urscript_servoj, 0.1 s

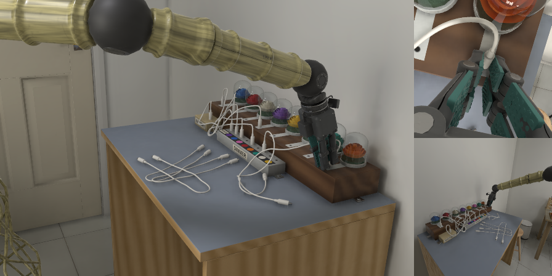R joints 93 35 64 59 -79 -51 11, 1027 -346 99, 33 7 -94, 21 -98 0, 11. Torso joints 716. Base. Camera 459 -1414 591, 22 91 -35, 97 -23 1
servoj([1.6189, 0.6113, 1.1152, 1.0359, -1.3745, -0.8916, 0.1905])
rq_move(230)
set_torso([0.716])
set_base([0.000, 0.000, 0.0000])

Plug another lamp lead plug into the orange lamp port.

servoj([1.6170, 0.5673, 1.1104, 0.9578, -1.3088, -1.0254, 0.1328])
rq_move(243)
set_base([0.000, 0.000, 0.0001])
